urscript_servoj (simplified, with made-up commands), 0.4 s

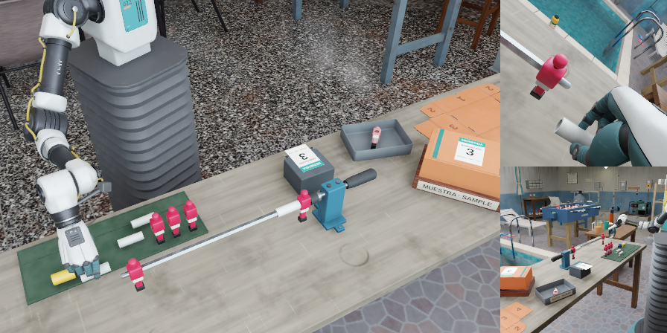R joints 22 39 77 29 -65 12, 523 -534 109, -1 0 -100, 94 -33 -1, 9, tips 15 30 124, 15 62 126, 7 45 63, -10 43 56, -22 42 51. Torso joints 387. Base. Camera 1281 -770 1060, -52 53 -67, 73 68 -2
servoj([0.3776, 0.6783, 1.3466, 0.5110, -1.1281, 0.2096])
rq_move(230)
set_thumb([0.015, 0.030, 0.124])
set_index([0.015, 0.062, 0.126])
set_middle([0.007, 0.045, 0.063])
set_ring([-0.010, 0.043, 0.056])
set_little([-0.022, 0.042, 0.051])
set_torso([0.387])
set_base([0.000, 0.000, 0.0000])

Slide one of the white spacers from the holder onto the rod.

servoj([0.6481, 0.5914, 1.0289, 0.4398, -1.0895, 0.0441])
rq_move(255)
set_thumb([0.016, 0.044, 0.120])
set_index([0.017, 0.049, 0.121])
set_ring([-0.010, 0.042, 0.056])
set_little([-0.021, 0.042, 0.051])
set_base([0.000, 0.000, 0.0005])
